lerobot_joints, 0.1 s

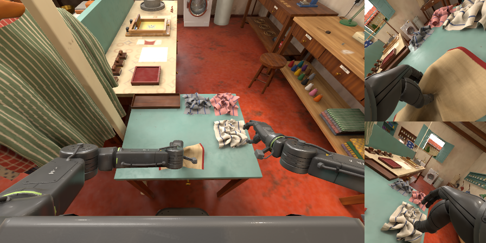R joints 10 84 -48 137 -4 -43 95, 416 -263 1002, 30 18 -94, 95 0 31, 40, tips 13 13 105, 20 65 106, 5 66 105, -8 34 55, -18 33 50. L joints 44 23 -95 99 5 -74 92, 419 11 817, 0 0 -100, -100 4 0, 13, tips 13 -25 104, 20 -50 105, 6 -51 105, -8 -35 49, -18 -34 44. Torso joints 839. Base. Head 0 54. Camera 126 -2 1498, 58 0 -81, 0 -100 0
{"right_j1.pos": 9.9, "right_j2.pos": 84.4, "right_j3.pos": -47.7, "right_j4.pos": 136.9, "right_j5.pos": -4.2, "right_j6.pos": -42.8, "right_j7.pos": 94.8, "right_grip.pos": 49, "right_thumb_x.pos": 12.8, "right_thumb_y.pos": 13.2, "right_thumb_z.pos": 104.7, "right_index_x.pos": 20.1, "right_index_y.pos": 65.3, "right_index_z.pos": 105.7, "right_middle_x.pos": 5.1, "right_middle_y.pos": 65.5, "right_middle_z.pos": 105.3, "right_ring_x.pos": -8.0, "right_ring_y.pos": 34.3, "right_ring_z.pos": 55.0, "right_little_x.pos": -17.9, "right_little_y.pos": 32.9, "right_little_z.pos": 49.8, "left_j1.pos": 44.0, "left_j2.pos": 22.9, "left_j3.pos": -95.5, "left_j4.pos": 98.7, "left_j5.pos": 5.0, "left_j6.pos": -73.8, "left_j7.pos": 92.2, "left_grip.pos": 16, "left_thumb_x.pos": 13.3, "left_thumb_y.pos": -25.2, "left_thumb_z.pos": 103.9, "left_index_x.pos": 19.7, "left_index_y.pos": -50.2, "left_index_z.pos": 104.9, "left_middle_x.pos": 5.6, "left_middle_y.pos": -50.7, "left_middle_z.pos": 105.3, "left_ring_x.pos": -8.1, "left_ring_y.pos": -35.1, "left_ring_z.pos": 48.6, "left_little_x.pos": -18.1, "left_little_y.pos": -34.4, "left_little_z.pos": 44.0, "t1.pos": 838.5, "forward.pos": 0.0, "left.pos": 0.0, "turn_left.pos": 0.0, "pan.pos": 0.0, "tilt.pos": 54.5}

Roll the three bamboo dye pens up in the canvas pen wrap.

{"right_j1.pos": 9.9, "right_j2.pos": 84.3, "right_j3.pos": -47.7, "right_j4.pos": 136.9, "right_j5.pos": -4.3, "right_j6.pos": -42.7, "right_j7.pos": 94.8, "right_grip.pos": 49, "right_thumb_x.pos": 12.9, "right_thumb_y.pos": 13.0, "right_thumb_z.pos": 104.7, "right_index_x.pos": 20.1, "right_index_y.pos": 65.4, "right_index_z.pos": 105.7, "right_middle_x.pos": 5.0, "right_middle_y.pos": 65.6, "right_middle_z.pos": 105.3, "right_ring_x.pos": -8.0, "right_ring_y.pos": 34.3, "right_ring_z.pos": 55.1, "right_little_x.pos": -17.5, "right_little_y.pos": 32.9, "right_little_z.pos": 49.1, "left_j1.pos": 44.7, "left_j2.pos": 23.3, "left_j3.pos": -95.4, "left_j4.pos": 99.9, "left_j5.pos": 5.7, "left_j6.pos": -74.6, "left_j7.pos": 92.1, "left_grip.pos": 0, "left_thumb_x.pos": 13.7, "left_thumb_y.pos": -31.5, "left_thumb_z.pos": 102.3, "left_index_x.pos": 20.0, "left_index_y.pos": -48.2, "left_index_z.pos": 104.4, "left_middle_x.pos": 5.4, "left_middle_y.pos": -47.1, "left_middle_z.pos": 104.0, "left_ring_x.pos": -8.1, "left_ring_y.pos": -35.2, "left_ring_z.pos": 48.5, "left_little_x.pos": -17.8, "left_little_y.pos": -34.3, "left_little_z.pos": 44.5, "t1.pos": 839.0, "forward.pos": -0.1, "left.pos": 0.0, "turn_left.pos": 0.0, "pan.pos": 0.1, "tilt.pos": 54.4}
